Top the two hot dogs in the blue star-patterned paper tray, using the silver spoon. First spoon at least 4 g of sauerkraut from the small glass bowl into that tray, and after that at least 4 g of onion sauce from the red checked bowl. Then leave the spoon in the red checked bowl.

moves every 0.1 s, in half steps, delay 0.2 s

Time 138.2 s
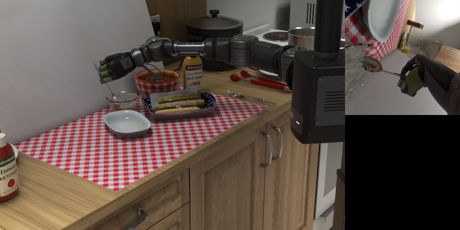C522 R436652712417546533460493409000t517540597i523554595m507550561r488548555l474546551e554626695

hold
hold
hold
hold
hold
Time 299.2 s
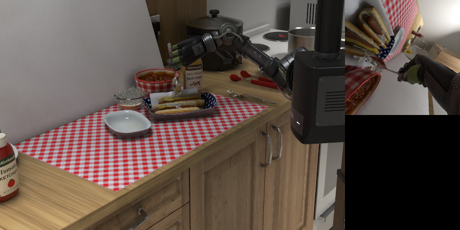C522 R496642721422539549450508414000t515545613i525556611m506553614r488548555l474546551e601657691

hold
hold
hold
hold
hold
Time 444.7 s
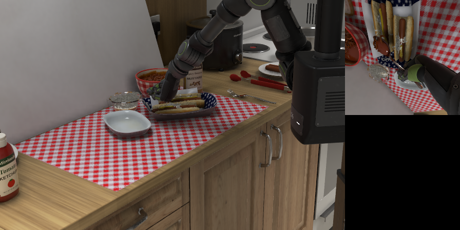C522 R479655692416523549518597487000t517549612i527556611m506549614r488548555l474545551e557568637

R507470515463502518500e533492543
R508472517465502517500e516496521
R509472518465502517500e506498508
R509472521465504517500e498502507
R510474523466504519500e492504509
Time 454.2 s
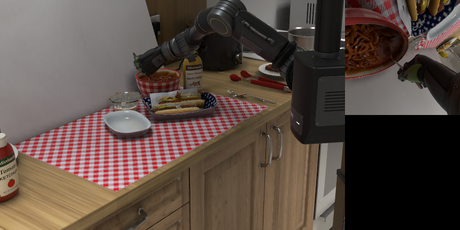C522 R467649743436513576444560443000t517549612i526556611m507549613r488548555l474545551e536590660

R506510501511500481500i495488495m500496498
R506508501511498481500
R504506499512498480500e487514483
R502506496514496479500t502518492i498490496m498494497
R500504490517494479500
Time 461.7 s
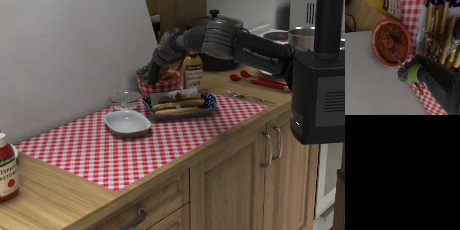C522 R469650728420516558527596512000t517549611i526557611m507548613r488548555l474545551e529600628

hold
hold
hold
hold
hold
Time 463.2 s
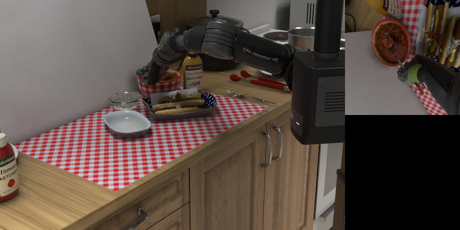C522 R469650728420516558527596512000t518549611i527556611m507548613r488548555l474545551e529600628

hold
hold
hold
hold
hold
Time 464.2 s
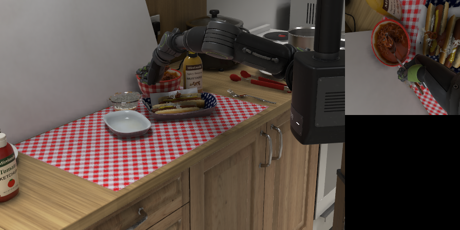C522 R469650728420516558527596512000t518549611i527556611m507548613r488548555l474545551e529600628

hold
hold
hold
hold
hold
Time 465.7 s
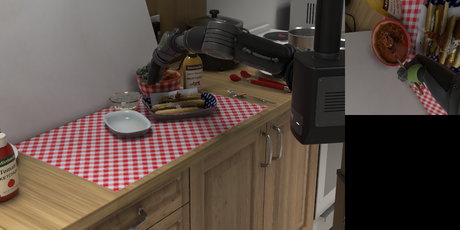C522 R469650728420516558527596512000t518549611i527556611m507548613r488548555l474545551e529600628

hold
hold
hold
hold
hold
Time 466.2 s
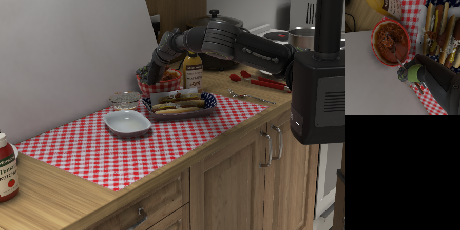C522 R469650728420516558527596512000t518549611i527556611m507548613r488548555l474545551e529600628

hold
hold
hold
hold
hold
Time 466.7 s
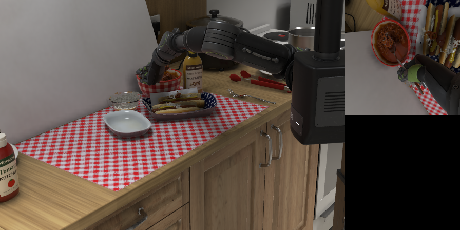C522 R469650728420516558527596512000t518549611i527556611m507548613r488548555l474545551e529600628

hold
hold
hold
hold
hold
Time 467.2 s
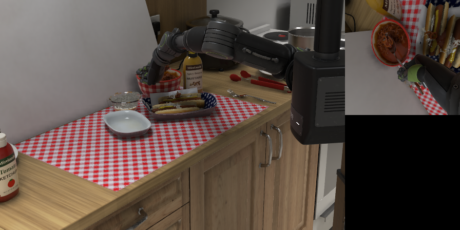C522 R469650728420516558527596512000t518549611i527556611m507548613r488548555l474545551e529600628

hold
hold
hold
hold
hold
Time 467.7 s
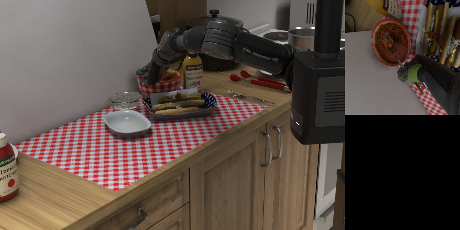C522 R469650728420516558527596512000t518549611i527556611m507548613r488548555l474545551e529600628

hold
hold
hold
hold
hold
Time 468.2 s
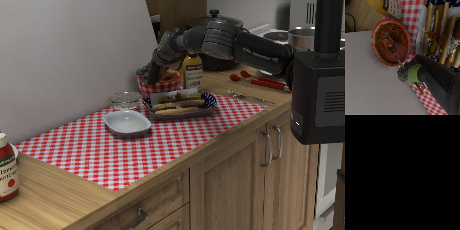C522 R469650728420516558527596512000t518549611i527556611m507548613r488548555l474545551e529600628

hold
hold
hold
hold
hold
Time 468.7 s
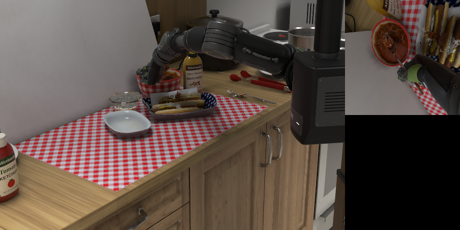C522 R469650728420516558527596512000t518549611i527556611m507548613r488548555l474545551e529600628

hold
hold
hold
hold
hold
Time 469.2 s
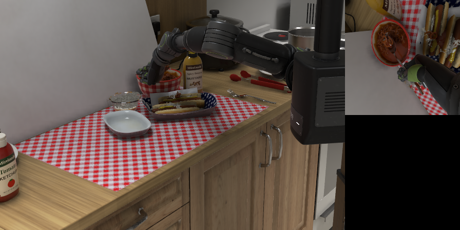C522 R469650728420516558527596512000t518549611i527556611m507548613r488548555l474545551e529600628

hold
hold
hold
hold
hold
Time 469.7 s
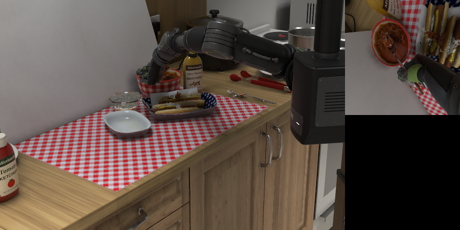C522 R469650728420516558527596512000t518549611i527556611m507548613r488548555l474545551e529600628

hold
hold
hold
hold
Re503486508
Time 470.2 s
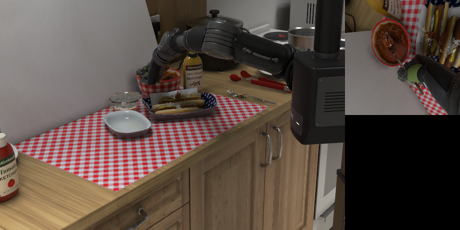C522 R469650728420516558527596512000t518549611i527556611m507548613r488548555l474545551e529600628

Re512466519
Re518454527
Re522454531
Re523456533
R503496490506498501500e524460524
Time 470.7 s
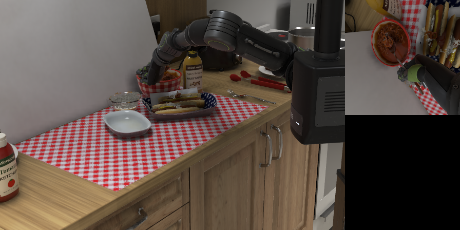C522 R469650728420516558527596512000t518549611i527556611m507548613r488548555l474545551e531594631

R507498482518496501500e535448529
R511500469526496500500e564426569
R510498454524498499500e574428589
R508494445517498499500
R506494439
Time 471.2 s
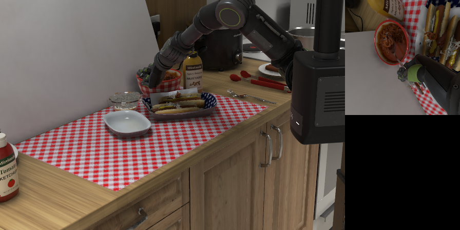C522 R470650724419508558526593524000t518549611i527556611m507548613r488548555l474545551e540580641

R506498432
R506500427
R509500430500500500500
R509502433500498500500
R509502430497496500500e514494456
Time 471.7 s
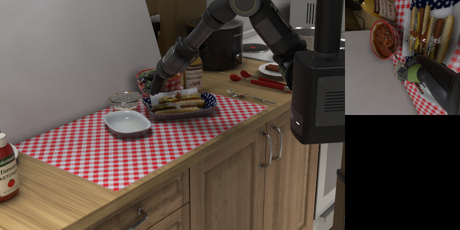C522 R472650708418505557526592530000t518549611i527556611m507548613r488548555l474545551e548573643

R509504427493490498500e519490460
R510502421488484497500e529484472
R511502423485480497500e537480489
R514502426482478496500e540480497
R514502426478474494500e542480503
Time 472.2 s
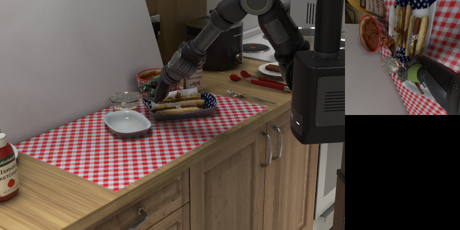C522 R474651689414509550525593526000t518549611i527556611m507548613r488548555l474545551e553570633

R513500435474474495500e541480507
R511496459470480500500e534486504
R508490484465488504500e521494488
R505484504462494507500e513498490
R504480512462498509500e508496501
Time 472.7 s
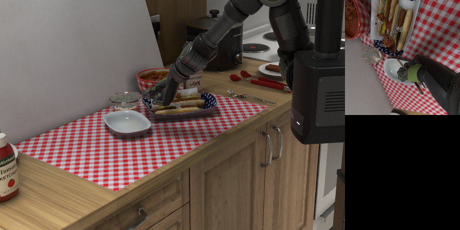C522 R476651674406519529523597510000t518549611i527556611m507548613r488548555l474545551e563565633

R502478516463502511500e508494519
R503478520463504511500e502498519
R504478525460506511500e494502512
R504478528463506511500t500518492e486504505
R504478528464506513500e481506508
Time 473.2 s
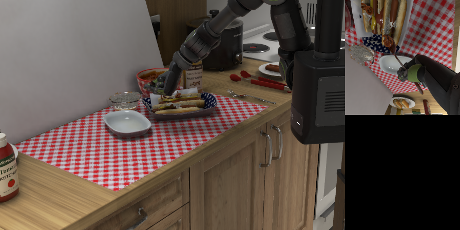C522 R477647678405520523514596476000t518549611i527556611m507548613r488548555l474545551e566564635

R505480529464506513500e479506512
R507480532463508514500t500518491i497491496e477508516
R509482534463508514500e475510520
R511484534465508514500e473512524
R510488530470506513500i497491497e476510524
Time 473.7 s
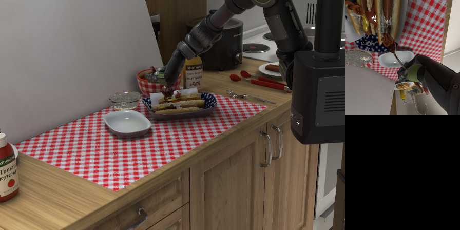C522 R479642686404517522502583445000t518550611i527556611m507548613r488548555l474545551e561566637

R506492518482504509500e485508517
hold
hold
Rt501515494i497489496
hold
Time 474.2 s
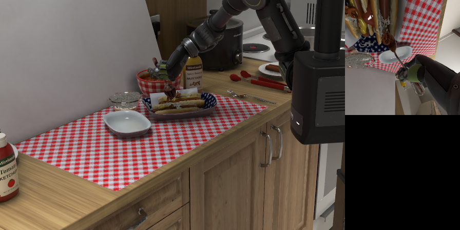C522 R480640691404514523494572431000t518550611i527556611m507548613r488548555l474545551e556568642

hold
Rt501516493
hold
hold
hold
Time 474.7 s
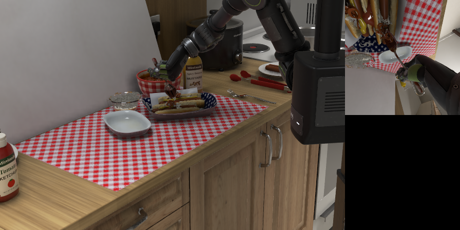C522 R480640691404514523494572431000t518549612i528555611m507548613r488548555l474545551e557568642

hold
hold
hold
hold
hold
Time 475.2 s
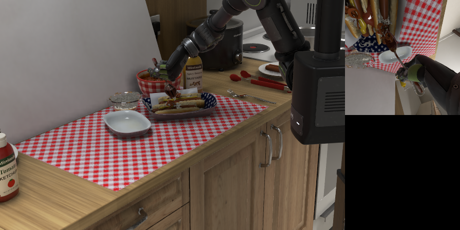C522 R480640691404514523494572431000t518549612i528555611m507548613r488548555l474545551e557568642

hold
hold
hold
hold
hold
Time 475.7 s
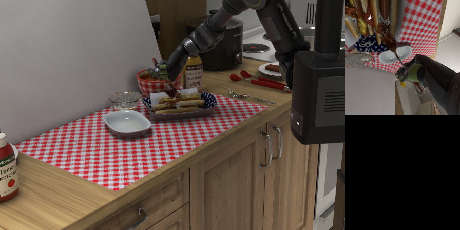C522 R480640691404514523494572431000t518549612i528555611m507548613r488548555l474545551e557568642

hold
hold
hold
hold
hold
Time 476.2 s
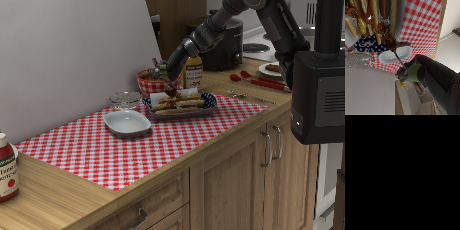C522 R480640691404514523494572431000t518549612i528555611m507548613r488548555l474545551e557568642

hold
hold
hold
hold
hold
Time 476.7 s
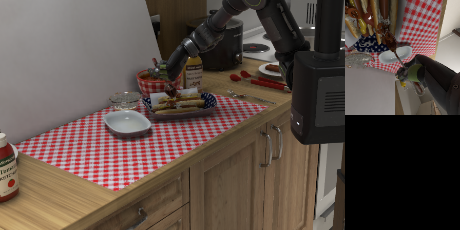C522 R480640691404514523494572431000t518549612i528555611m507548613r488548555l474545551e557568642

hold
hold
hold
hold
hold
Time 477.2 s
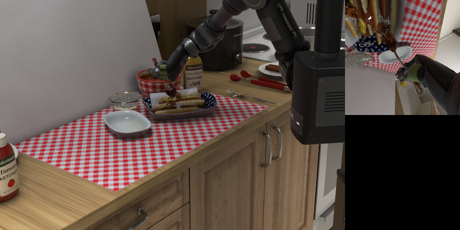C522 R480640691404514523494572431000t518549612i528555611m507548613r488548555l474545551e557568642

hold
hold
hold
hold
hold
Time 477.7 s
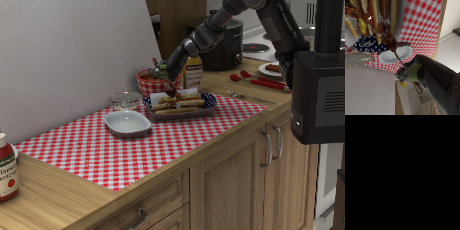C522 R480640691404514523494572431000t518549612i528555611m507548613r488548555l474545551e557568642

hold
hold
hold
hold
hold
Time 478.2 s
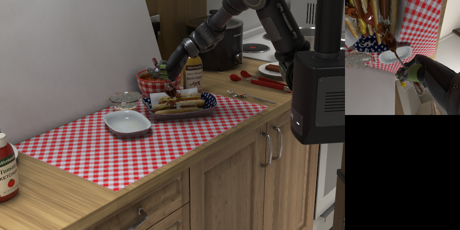C522 R480640691404514523494572431000t518549612i528555611m507548613r488548555l474545551e557568642

hold
R503494510488506501500e491504507
R503488523475512504500e484508515
R502488532469514506500e488508527
R503488533471514508500e497504535
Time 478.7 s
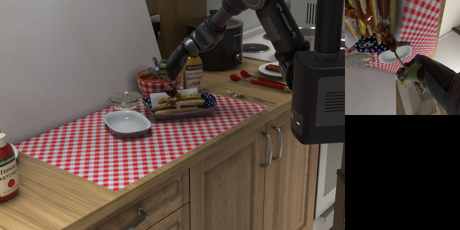C522 R480639693404515525491568428000t518549612i528555611m507548613r488548555l474545551e556568642

R506490534471514508500
R507492532471516508500
R509494531471516508500e496508531
R509496531471514508500e487514523
R509498531472514506500e491512527
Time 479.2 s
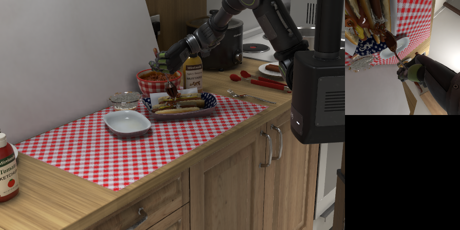C522 R481637702407516533477546414000t518549612i528555611m507548613r488548555l474545551e555570651

R510498530473514508500e503508533
R509498518482510506500
hold
R500498497
hold
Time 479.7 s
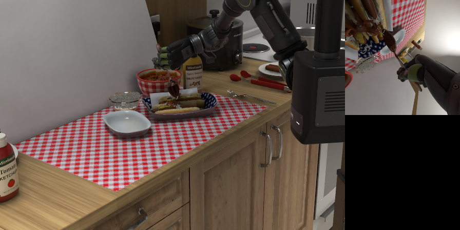C522 R483637709410519539466525409000t518549612i528555611m507548613r488548555l474545551e554572657

hold
hold
R502498499
hold
hold
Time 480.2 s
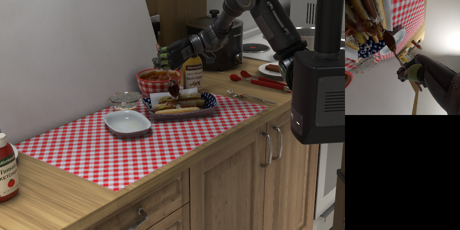C522 R483637709410519539466526410000t518549612i528555611m507548613r488548555l474545551e554572657

hold
hold
hold
hold
hold
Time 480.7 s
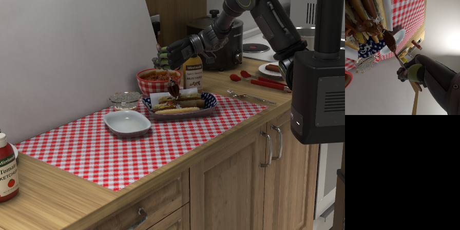C522 R483637709410519539466526410000t518549612i528555611m507548613r488548555l474545551e554572657

hold
hold
hold
hold
hold
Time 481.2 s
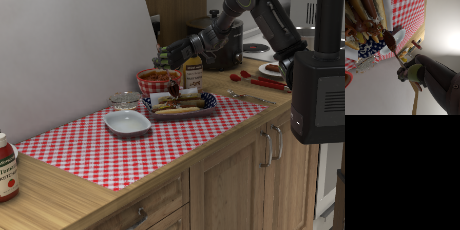C522 R483637709410519539466526410000t518549612i528555611m507548613r488548555l474545551e554572657

hold
hold
hold
hold
hold
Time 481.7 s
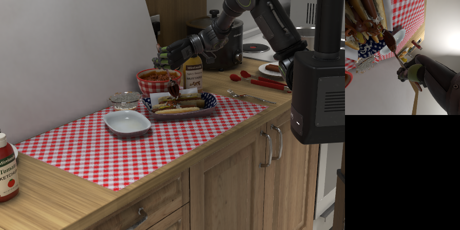C522 R483637709410519539466526410000t518549612i528555611m507548613r488548555l474545551e554572657

hold
hold
hold
hold
hold
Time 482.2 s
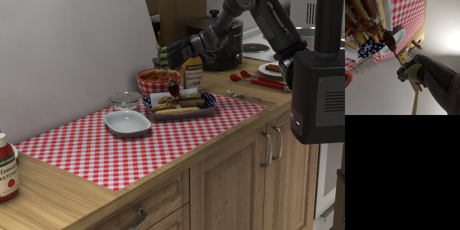C522 R483637709410519539466526410000t518549612i528555611m507548613r488548555l474545551e554572657

hold
hold
hold
hold
hold
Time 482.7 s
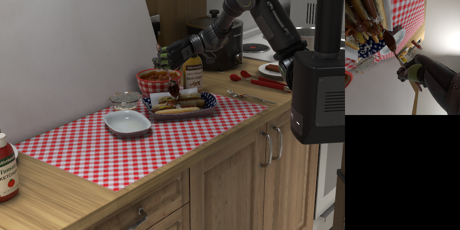C522 R483637709410519539466526410000t518549612i528555611m507548613r488548555l474545551e554572657

hold
hold
hold
hold
hold
